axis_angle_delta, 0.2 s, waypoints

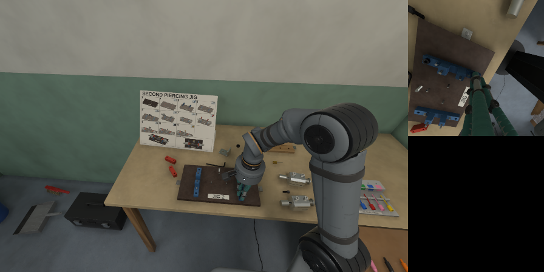R 430 56 47, 0 1 -100, -41 -91 -1, 11. Base. Camera 24 176 712, 75 7 -66, 9 -100 0

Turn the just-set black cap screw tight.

position: 0.0 0.0 0.0; rotation: 0.00 0.00 -1.00 0.5; gripper: 2.6
base: 0.0 0.0 0.0
